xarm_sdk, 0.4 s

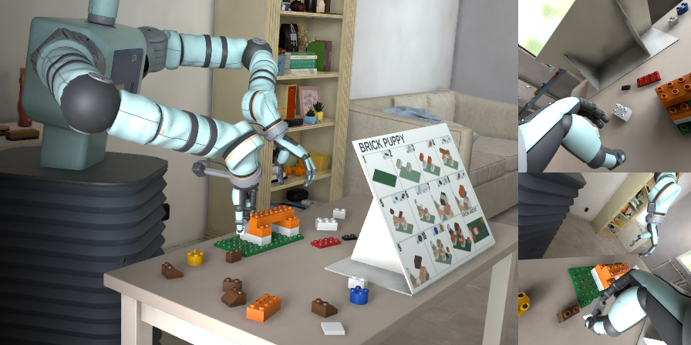R 437 -202 80, 1 0 -100, 10 100 0, 17, tips 14 16 105, 14 55 105, 5 38 53. L 500 104 102, 0 0 -100, -100 8 0, 46, tips 12 -10 104, 17 -68 105, 3 -68 105. Base. Camera 658 -1454 467, -15 96 -22, 99 17 5
right.set_servo_cartesian([436.5, -202.0, 79.7, 179.9, 0.4, 174.3])
right.set_gripper_position(182)
right.move_thumb(14.2, 16.2, 104.7)
right.move_index(13.8, 54.6, 105.3)
right.move_middle(5.4, 37.6, 52.7)
left.set_servo_cartesian([499.8, 103.6, 101.9, -180.0, 0.1, -94.5])
left.set_gripper_position(485)
left.move_thumb(12.3, -9.7, 104.0)
left.move_index(17.3, -68.2, 105.1)
left.move_middle(3.3, -68.4, 104.5)
base.move(0.0, 0.0, 0.0)

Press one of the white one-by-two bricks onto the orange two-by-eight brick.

right.set_servo_cartesian([454.2, -142.8, 97.3, 179.9, 0.2, 161.1])
right.set_gripper_position(18)
right.move_thumb(15.9, 35.4, 100.5)
right.move_index(15.9, 37.0, 99.1)
right.move_middle(5.4, 37.1, 53.3)
left.set_servo_cartesian([500.0, 104.6, 101.6, -180.0, 0.1, -94.5])
left.set_gripper_position(482)
left.move_thumb(12.2, -9.7, 104.0)
left.move_index(17.3, -68.3, 105.1)
left.move_middle(3.2, -68.6, 104.6)
base.move(0.0, 0.1, 0.0)
